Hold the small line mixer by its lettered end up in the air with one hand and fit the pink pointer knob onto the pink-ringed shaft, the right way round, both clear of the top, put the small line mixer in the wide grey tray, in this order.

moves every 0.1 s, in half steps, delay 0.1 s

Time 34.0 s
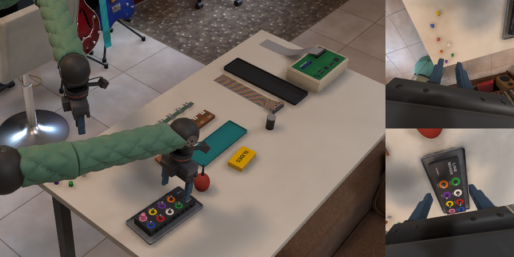C540 R504822555493599491571499430082e397751500 L431794588501600500534499406027e374725701

R474464471
R482478482
R491490491500500500500 L498498500
hold
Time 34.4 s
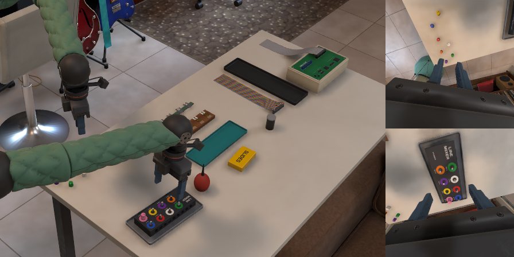C540 R500816550493599491571499430082e394745490 L431794588501600500534499406027e374725701

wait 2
R496496499 L498496498
hold
R496496497
hold
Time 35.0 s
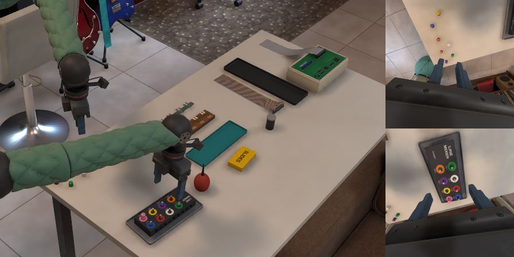C540 R500816550493599491571499430082e394744489 L431794588501600500534499406027e374725701

R497496496
hold
hold
hold
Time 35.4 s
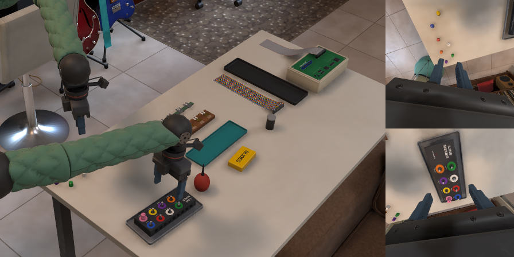C540 R500816550493599491571499430082e394744489 L431794588501600500534499406027e374725701

hold
hold
hold
hold
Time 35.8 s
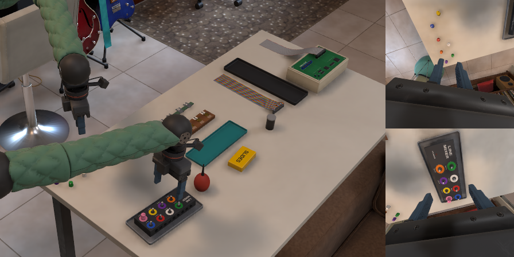C540 R500816550493599491571499430082e394744489 L431794588501600500534499406027e374725701

done
